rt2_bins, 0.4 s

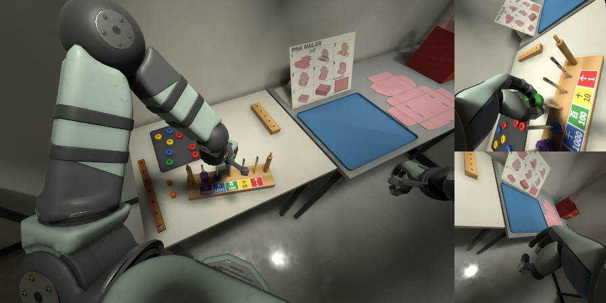R 478 -310 237, 0 1 -100, 99 -14 0, 9, tips 15 24 91, 15 55 91, 5 37 62, -9 34 55. L 453 138 149, 0 1 -100, -100 -1 0, 26, tips 12 -20 105, 20 -58 106, 6 -58 106, -8 -36 48. Base. Head 21 54. Camera 122 24 692, 54 21 -81, 35 -94 0

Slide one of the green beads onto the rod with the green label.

0 128 128 128 128 128 128 226 128 128 128 128 128 128 128 128 128 128 128 128 128 127 86 128 128 128 167 127 136 129 129 123 129 128 123 129 128 128 128 128 128 128 128 128
